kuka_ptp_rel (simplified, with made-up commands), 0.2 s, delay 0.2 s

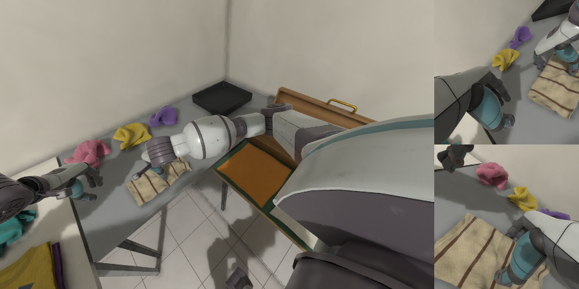R joints 77 48 -74 124 27 -81 73, 631 -116 826, -1 0 -100, 100 0 -1, 73, tips 21 9 153, 30 103 154, 6 101 155. L joints 96 53 -82 123 50 -62 45, 650 95 922, 1 0 -100, -86 50 -1, 30, tips 21 -33 153, 30 -83 155, 6 -83 155. Torso joints 452. Base. Head -45 48. Camera 185 -55 1407, 47 -47 -74, -71 -71 0

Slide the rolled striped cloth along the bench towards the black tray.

R: PTP_REL {A1 -0.47, A2 2.12, A3 0.63, A4 0.19, A5 0.60, A6 1.70, A7 -0.89}
R: GRIP(58.0)
L: GRIP(29.9)
